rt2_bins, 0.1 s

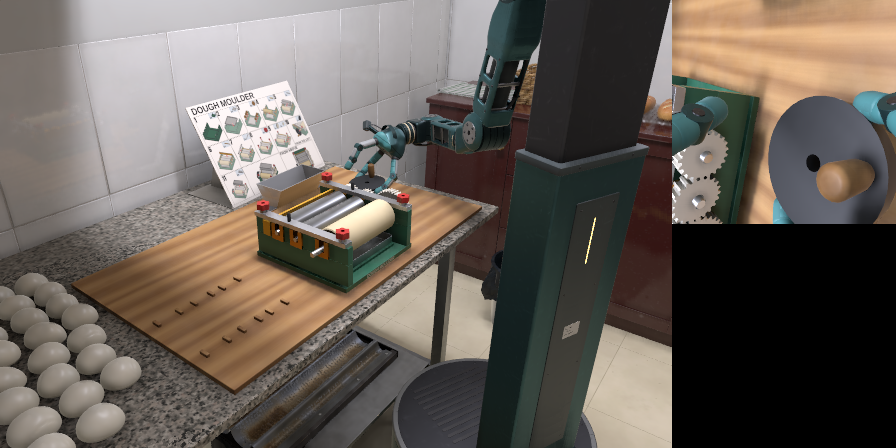R 413 169 98, 1 74 -67, -3 -67 -74, 102, tips 0 -53 153, 54 31 152, -54 31 152. Base. Camera -788 871 644, 80 -41 -44, -46 -89 -1

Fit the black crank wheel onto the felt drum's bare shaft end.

0 121 139 142 107 130 139 105 128 128 128 127 127 128 129 127 128 128 128 128
